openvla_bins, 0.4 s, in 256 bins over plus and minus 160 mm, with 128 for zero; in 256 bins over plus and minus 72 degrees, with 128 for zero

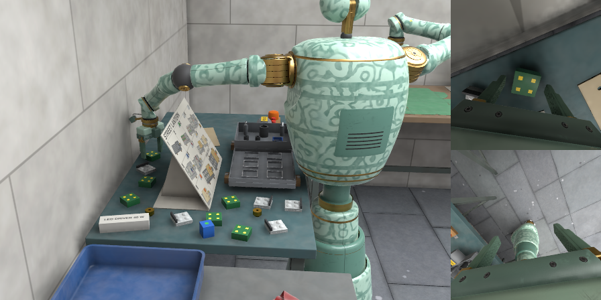R 725 -340 2052, 0 92 40, 94 14 -30, 110. L -304 10 1945, 0 92 38, 64 -30 71, 80. Base. Camera 792, 0 -92 -39

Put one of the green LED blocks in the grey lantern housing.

128 128 128 128 128 128 255 128 129 129 128 128 127 93 128 128 128
